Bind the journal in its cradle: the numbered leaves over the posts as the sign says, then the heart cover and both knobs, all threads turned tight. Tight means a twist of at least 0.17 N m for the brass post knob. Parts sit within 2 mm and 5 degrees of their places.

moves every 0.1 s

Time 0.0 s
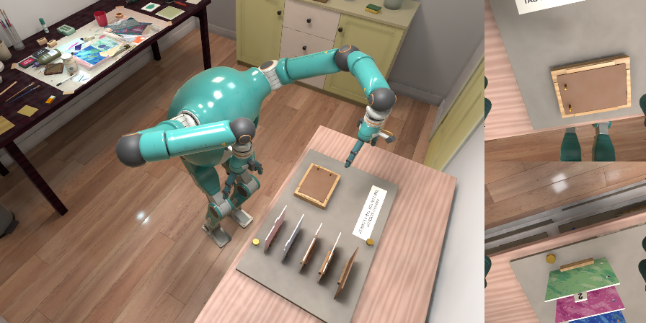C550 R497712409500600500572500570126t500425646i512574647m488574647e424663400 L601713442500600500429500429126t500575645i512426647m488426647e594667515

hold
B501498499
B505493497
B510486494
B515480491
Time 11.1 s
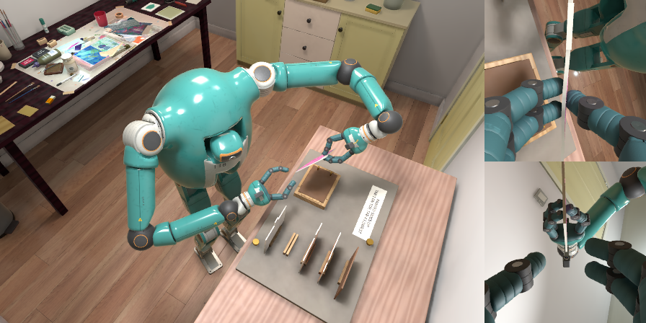C550 R537724423587471540451449571033t500474646i512525647m488525647e415745377 L572715441436576510450449570000t500508645i512492646m488492646e596677508

R510497505t500505500i500495500m500495500 L500500500
R519494511500500501500t500505500
R529490515t500505500i500495500m500495500
R535489516t500505500i500495500m500495500
R529491513t500505500i500495500m500495500
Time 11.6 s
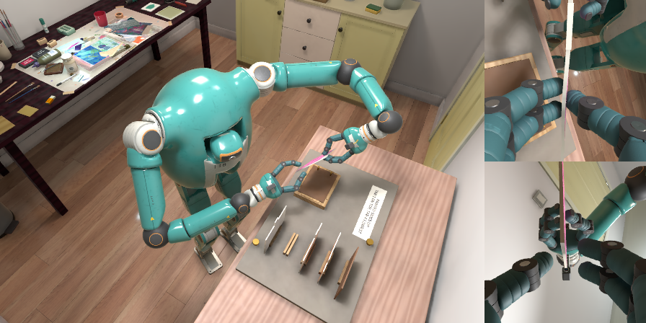C550 R549720429587472540451449570019t500482645i512518647m488518647e428747381 L572715441436576510450449570000t500508645i512492646m488492646e596677508

R519494509t500505500i500495500m500495500
R509497504t500505500i500495500m500495500
R502499501t500505500i500495500m500495500
Rt500505500i500495500m500495500
Rt500505500i500495500m500495500
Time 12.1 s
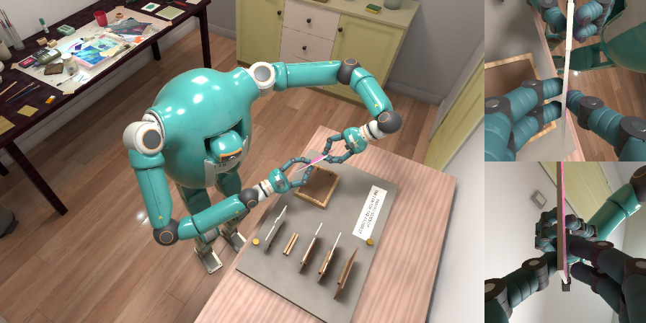C550 R555719432587472540451449571005t500489646i512511647m488511647e434748383 L572715441436576510450449570000t500508645i512492646m488492646e596677508

Rt500505500i500495500m500495500
Rt500504500i500495500m500495500
Rt500503499i500498499m500498499
Rt500506496i500496497m500496497
Rt500510494i500493496m500493496
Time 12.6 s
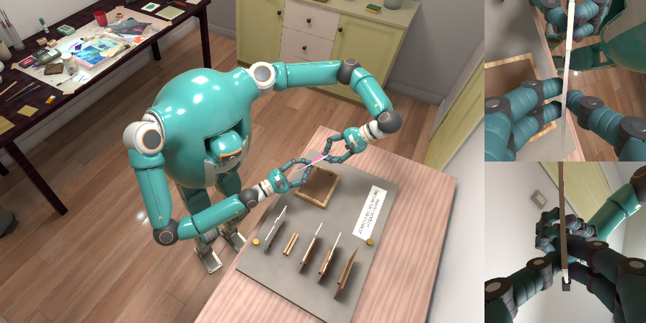C550 R554719432587472540451449571000t500492646i512508647m488508647e434748383 L572715441436576510450449570000t500508645i512492646m488492646e596677508

hold
Rt500509496 Lt500494498i500506498m500505498
L501499500t500498499i500502499m500502499
L503497500t500501500i500499500m500499500
L508490499t500502500i500498500m500498500e500493497
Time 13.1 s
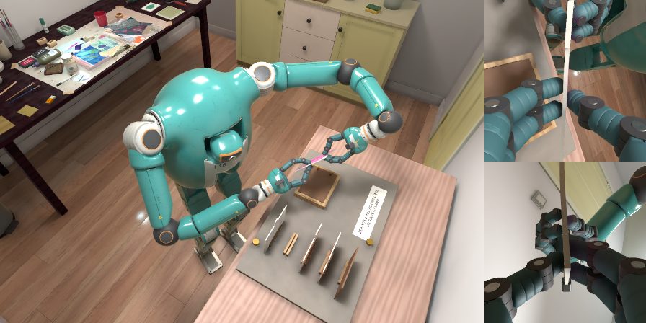C550 R555719432587472540451449571000t500492645i512508646m488508646e434748383 L573715441436576510450449570001t500509645i512491647m488491646e596677508

R500501500501500501500 L514483498t500503500i500497500m500496500
R500507499506501505500 L516479498498498498500t500504500i500496500m500496500
R500514497511502509500 L513480499495495495500t500512500i500488500m500488500
R501523496518504514500 L505492500491490489500t500514500i500486500m500487500
R501531495525506518500e485527547 L497506501488485483500i500489500m500489500
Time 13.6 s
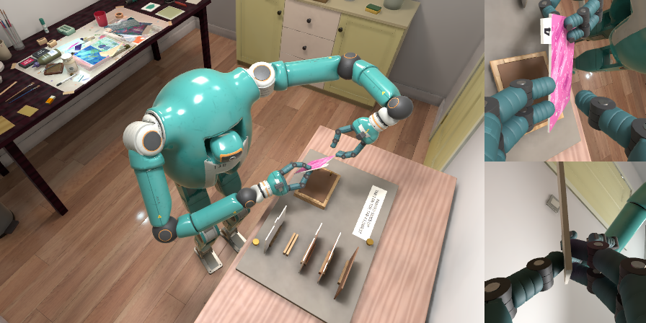C550 R555725430592478532462431562000t500492645i512508646m488508646e431753390 L579707440443582498440460569022t500520645i512481647m488481646e595671512

R501535494528508520500e485529561 L492517501487484482500t500506500
R501535494529509519500e489525566 L489524500487485483500
R501535494528510516500e493520567 L488531498489487486500
R502530494524510513500e498512562 L487533497491489489500
R502521496517508510500e501505546 L487532497493492492500
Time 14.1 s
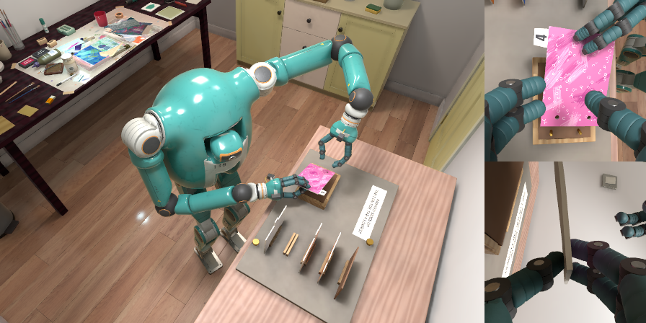C550 R556744427599499510497402520000t500492645i512508646m488508646e426765424 L574721439473591468417495555034t500526645i512475647m488475646e590666532

R501513498511505506500e502502530 L488528497496496495500
R500508498506503503500e501501516 L492518498498498498500
L498506499
hold
hold
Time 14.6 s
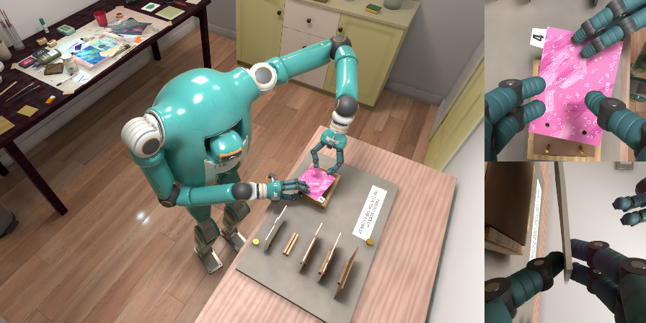C550 R556748426600504505503400509000t500492645i512508646m488508646e426766432 L570729438479591463414501551034t500526645i512475647m488475646e589667533

hold
hold
R509498506497496501500
R517497512495492502500
R521498513494491502500
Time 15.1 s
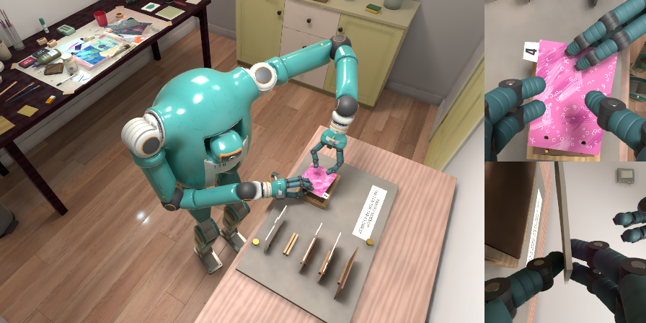C550 R561747429599506512504401514000t500492645i512508646m488508646e430765427 L570729438479591463414501551034t500526645i512475647m488475646e589667533

R520500513495491502500
R512503508497494501500
R503506503
R500507500
R500506500
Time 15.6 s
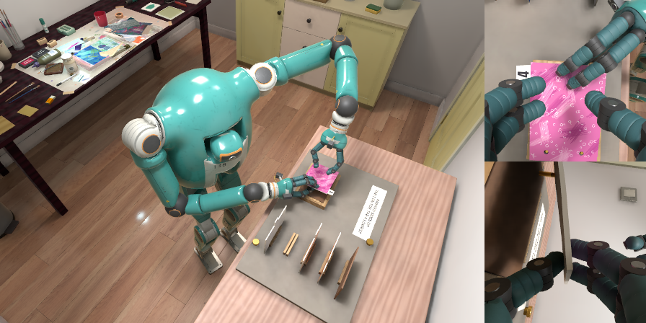C550 R565750432598508519504402519000t500492645i512508646m488508646e435763419 L570729438479591463414501551034t500526645i512475647m488475646e589667533

R500503500
hold
hold
R500500500499500501500
R499500500
hold
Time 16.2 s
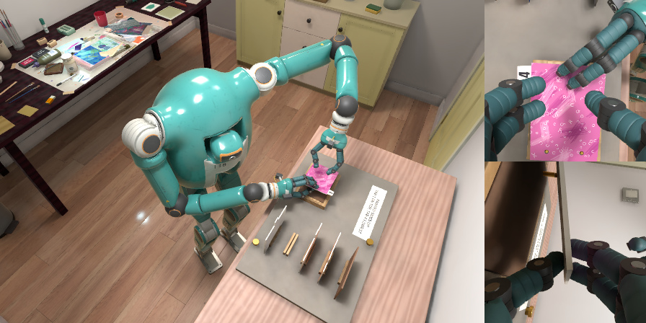C550 R565750432598509519505402520000t500492645i512508646m488508646e435763419 L570729438479591463414501551034t500526645i512475647m488475646e589667533

hold
hold
R501499500499500504500t500504498i500496499m500497499 L499499489t500498500i500501500m500501500
R501499500498500508500t500501500i500499500m500499500 L498498477501500500500t500495498i500504499m500503499
R502499500498500512500t500498500i500502500m500502500 L498497463t500499500i500501500m500501500
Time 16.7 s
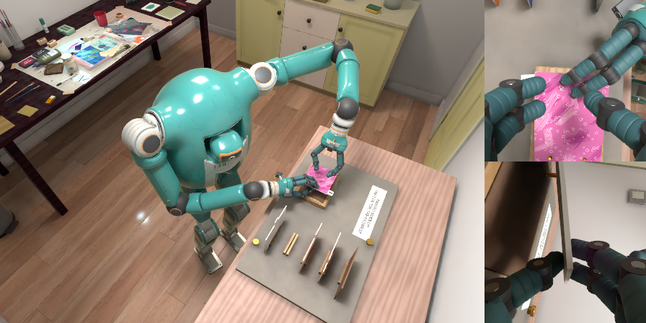C550 R565750432597515519511403521000t500492645i512509647m488508646e437763421 L570728433479591464414500552031t500524645i512476646m488476646e592669528

R502499500498500514500t500497500i500503500m500503500 L497496453502500499500t500496499i500504499m500503499
R501500500497500514500t500496500i500504500m500504500e518496507 L496496448t500500501i500501500m500500501
R500501500497500513500t500495500i500505500m500505500 L496497446501500499500t500496499i500503499m500503499
R498503498498500511500t500495500 L497498447502500499500t500502501i500499501m500500501
R496504496499500508500 L496498446e495504443
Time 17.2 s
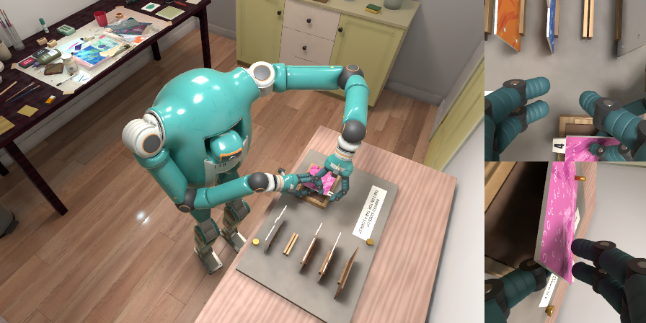C550 R565751432590539517534410526011t500486645i512514647m488514646e445761423 L569727405479592467415499552025t500521645i512479646m488478646e596678497

R493503494499500504500 L496500447501500498500
R490502493 L496501447501500498500
R488502492500500499500 L497502447
R488500492501500498500 L497503448501499499500
R487495493501500494500 L497504451501500498500
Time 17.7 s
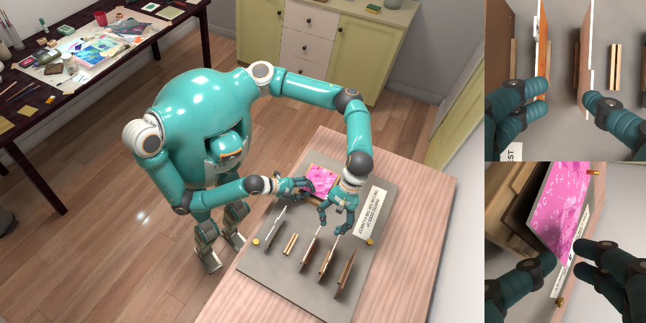C550 R560752428590541517536411526013t500484645i512515647m488515646e441762420 L567727375481593470414499552029t500523646i512477647m488477647e587680466

R486492496502500491500 L497504457
R491495498501500494500 L498503468500500499500
R497497500 L499502480
L501501491
hold
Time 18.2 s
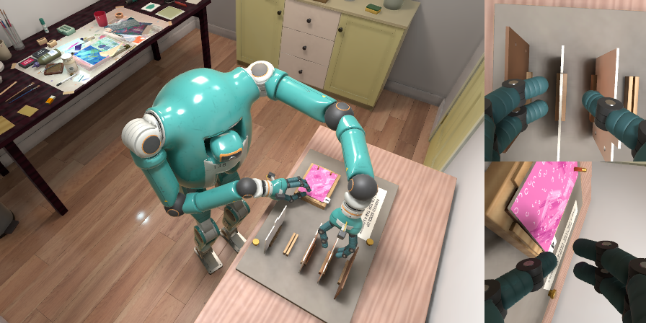C550 R556749427593533518528407525014t500484645i512515647m488515646e435764420 L566729360482594471415500552029t500524646i512477647m488477647e577680451

hold
L500500500
R500500500500500499500t500496500i500504500m500505500 L501502500t500495500i500505500m500505500
R497498501499499497500t500490500i500510500m500510500 L503509503i500506500
R492496501496497495500 L506517507t500494500i500506500m500506500
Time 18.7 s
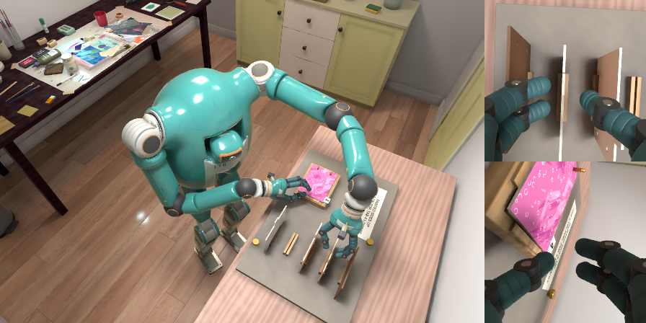C550 R556749427593531518526407525021t500480645i512518647m488519646e434764420 L567730360482594470415500552023t500520646i512481647m488480647e577681451

R485492502493494491500 L508526510500499500500t500495500i500506500m500506500
R480488503491493488500m500503500 L508530510t500495500i500506500m500506500
R476485503488492485500 L505527506t500495500i500506500m500506500
R474484503487492483500 L501518502t500495500i500506500m500506500
R475484503487493482500 L500508499t500495500i500506500m500506500
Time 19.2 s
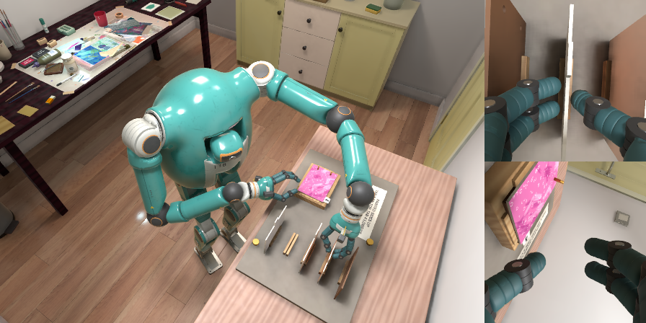C550 R544742428596513526500411545033t500474645i512525647m488525647e419762407 L570744364483594470414500551007t500513646i512489647m488489647e580688456

R476484502487493481500 L500503500t500495500i500506500m500506500
R477484501487494481500 Lt500495500i500505500m500506500
R478484501487496481500 Lt500498499i500502499m500502499
R480485501488497481500 Lt500494497i500505497m500504497
R482485500489497482500 Lt500491495i500507496m500506496
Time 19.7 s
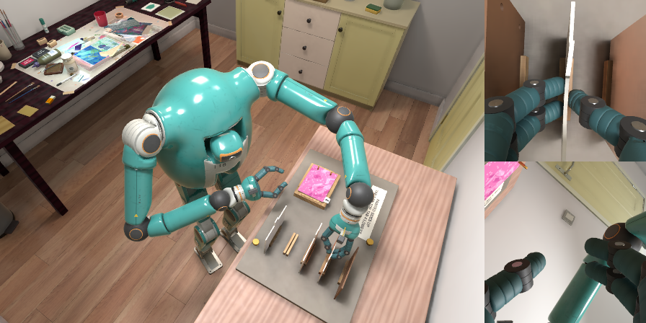C550 R532733429593486535466431563034t500474645i512525647m488525647e406751388 L570744364483594470414500551000t500510646i512493647m488493647e580688455

R485487499491498484500 Lt500490495i500508496m500507496
R489490500493499487500 Lm500508497
R492493500494499491500 L500498500
R495496500496500494500 L500495500
R498498500 L500487500
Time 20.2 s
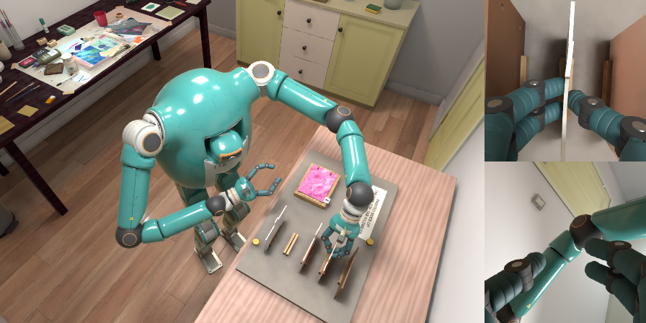C550 R525728429587471539451449571034t500474645i512525647m488525647e404745380 L570743364483594470414500551000t500509645i512493647m488493647e580688455

L500478500
L500462500
L500449501
L500445505
L499447512
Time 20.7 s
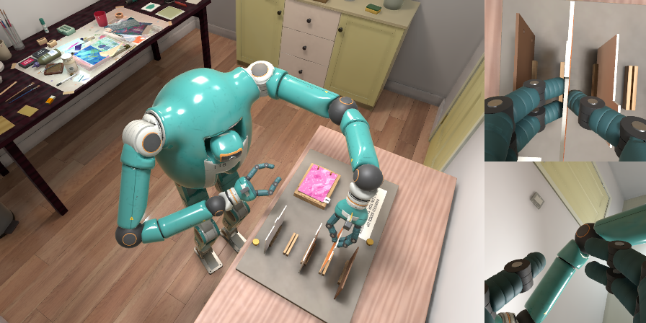C550 R525727429587471539451449571034t500474645i512525647m488525647e404745380 L570721365483594470414501551000t500509645i512493647m488493647e581676456

L500458528501501502500
L502470544501502504500
L503482554500504509500
L503488556500506514500
L504494557501507517500
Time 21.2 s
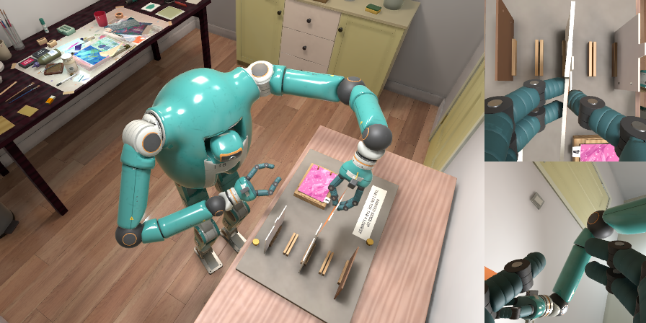C550 R525728429587471539451449571034t500474645i512525647m488525647e404745380 L570706389470591471418490556000t500509645i512493647m488493647e591672476

L503498556501507519500e514510550
L503503557501507520500e511511551
R501500500 L503507557500507519500
R506499497 L503514556500507519500
R513496494 L504516554500507519500
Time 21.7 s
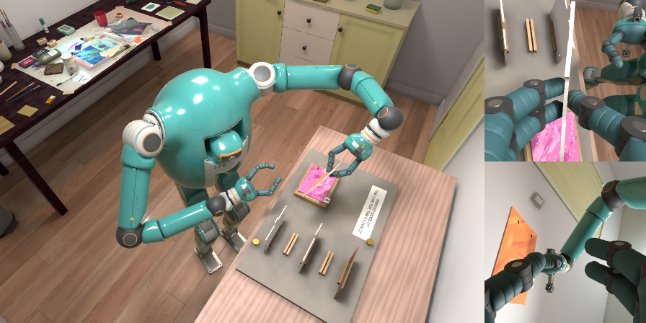C550 R527727429587471539451449571034t500474645i512525647m488525647e405745379 L571708420438575478433464565000t500509645i512493647m488493647e596679504

R519495491 L504520551501507517500
R522494490 L502520545500506515500
R518494491 L501516534500504512500
R511497494e512493493 L501511521500503507500
R505498497e506495495 L501506510501502503500
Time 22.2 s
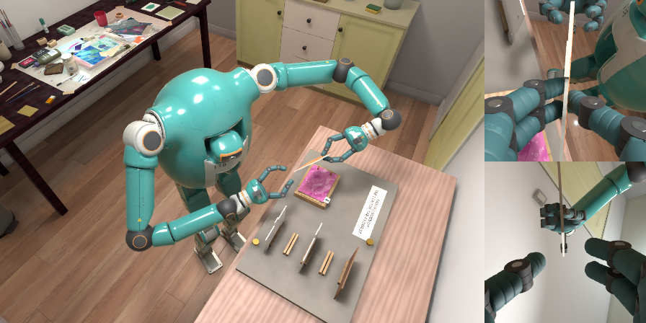C550 R536725424587471539451449571034t500474645i512525647m488525647e414743375 L571716442420558485450450571000t500509645i512493647m488493647e595684521

Re502499499
R500501500
hold
R502499501t500504500i500496500m500496500
R509496505499500501500t500505500i500495500m500495500
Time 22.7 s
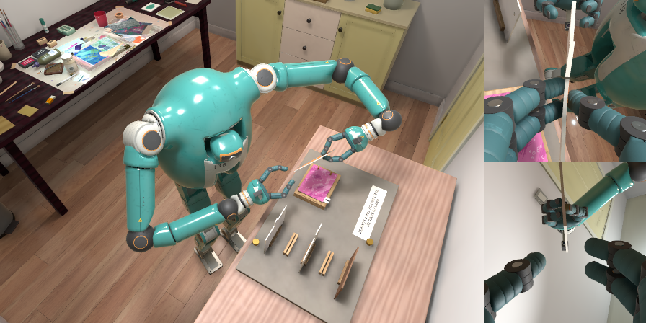C550 R537724424587471539451449571032t500475645i512524647m488524647e415743375 L571716442419557486451449571000t500509645i512493647m488493647e595684520

R519493510498501502500t500505500i500495500m500495500
R529490514499502502500t500505500i500495500m500495500
R535489516499502502500t500505500i500495500m500495500
R530491513t500505500i500495500m500495500
R519494508t500505500i500495500m500495500
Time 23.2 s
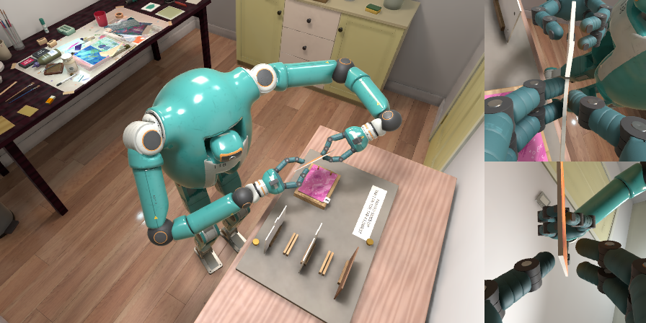C550 R551719431589475538454449573016t500483645i512516647m488517647e430750384 L571716442419557486451449571000t500509645i512493647m488493647e595684520

R509497504t500505500i500495500m500495500
Rt500505500i500495500m500495500
Rt500505500i500495500m500495500
Rt500505500i500494500m500495500
Rt500505500i500494500m500495500
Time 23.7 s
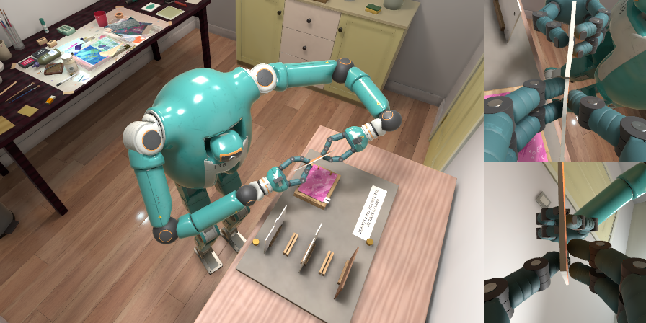C550 R554719433589475538454449573002t500490645i512509647m488510647e433750386 L571716442419557486451449570000t500509645i512493647m488493647e595684520

Rt500502500i500495500m500495500
Rt500503499i500498499m500498499
Rt500507496i500496497m500496497
Rt500510495i500493496m500494496
Rm500493497
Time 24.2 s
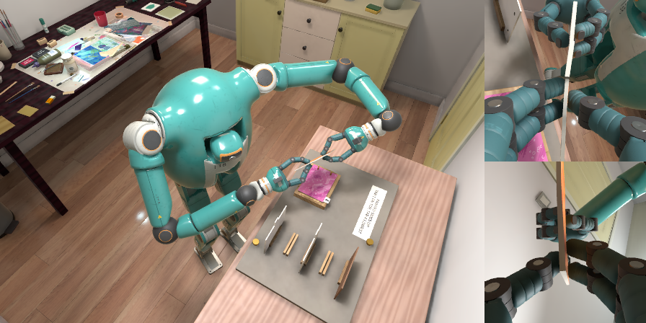C550 R554719433589475538454449573000t500492645i512508647m488508646e433750386 L571716442419557486451449570000t500509645i512493647m488493647e595684520

Rt500509496i500492497 Lt500493497i500506498m500506498
Lt500498499i500502499m500502499
L503498501t500501500i500499500m500499500
L511492502t500502500i500498500m500498500
L517488503t500503500i500497500m500497500
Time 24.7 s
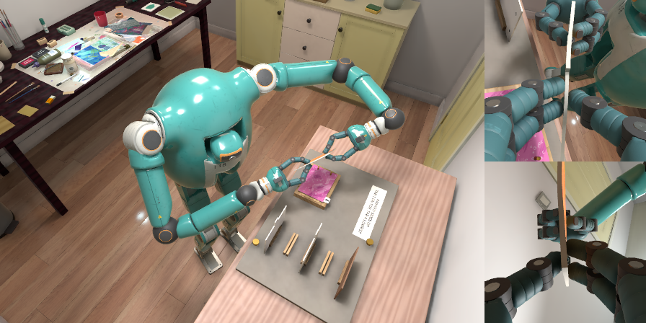C550 R554719433589475538454449573000t500492645i512507647m488508646e433750386 L575714443419557486451449570002t500511646i512491647m488491647e595684520

L512492502t500504500i500496500m500496500
L504497501t500511500i500488500m500488500
R500501500 Lt500513500i500485500m500485500
R500506499504500503500 L506493501499498497500t500511500
R501512498510502507500e495510514 L513487502499497493500
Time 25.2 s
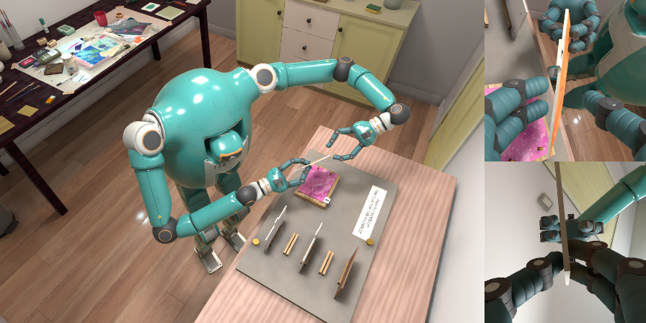C550 R554721432590476537456444571000t500492645i512507647m488508646e432751386 L579711443422560484448451570031t500525646i512477647m488477647e595682520

R502522496518504513500e490520532 L509491502498493485500
R503531494525506517500 L498502500497489476500
R503535495529507518500 L490511498497487472500
R503536495530509518500 L486519496498488474500
R503536494528510516500 L484525494498490478500
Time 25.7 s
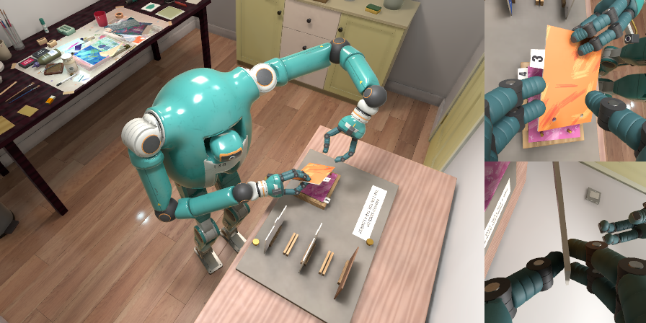C550 R556738429598493516488408536000t500492645i512507647m488508646e427763414 L576716442459586469420484558034t500526646i512475647m488475647e590670533

R503531494525510513500 L483528493498492482500
R503523495520508509500 L483529492498494486500
R502515497513505506500 L485526493499496492500e502502496
R501508499506503503500 L490517495499498496500e502503496
R500502500502501501500 L496506498
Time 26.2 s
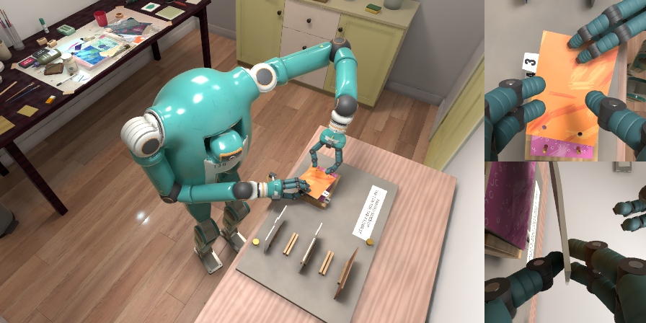C550 R557748427600503505502401511000t500492645i512507647m488508646e427765436 L569729438478591464415500552034t500526646i512475647m488475647e590670533

hold
L501499500
hold
hold
hold
L501501501
